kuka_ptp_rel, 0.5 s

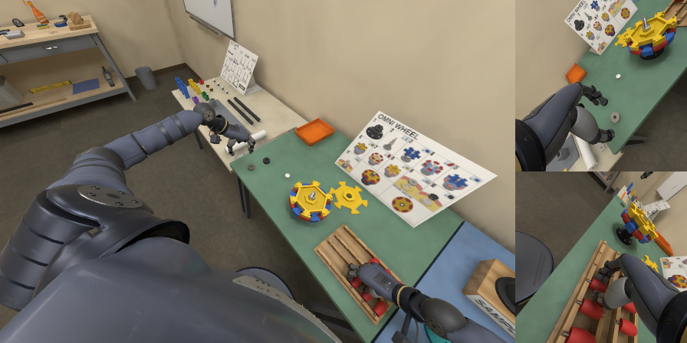R joints 29 74 -84 116 58 -17 -16, 304 -245 831, 0 0 -100, 46 89 0, 20, tips 15 30 124, 23 65 125, 6 65 125, -10 40 64, -21 39 58. L joints 27 61 -32 96 84 -58 -32, 518 329 978, 0 -1 -100, -68 73 -1, 61, tips 15 -9 125, 24 -85 126, 6 -85 126, -10 -40 66, -21 -39 59. Torso joints 819. Base. Camera 114 34 1521, 51 28 -81, 47 -88 0

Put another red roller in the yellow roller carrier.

R: PTP_REL {A1 2.72, A2 1.61, A3 5.23, A4 8.00, A5 -2.93, A6 -10.22, A7 9.69}
R: GRIP(4.0)
R: SET_thumb({thumb_x 0.3, thumb_y 2.3, thumb_z -0.6})
R: SET_index({index_x -0.5, index_y -3.2, index_z -1.0})
R: SET_middle({middle_x 0.3, middle_y -2.4, middle_z -0.4})
R: SET_ring({ring_x 0.2, ring_y -0.1, ring_z -4.3})
R: SET_little({little_x 0.1, little_y 0.3, little_z -2.7})
L: PTP_REL {A1 0.08, A2 -0.09, A3 -0.03, A4 -0.18, A5 0.03, A6 -0.06, A7 -0.11}
L: GRIP(61.0)
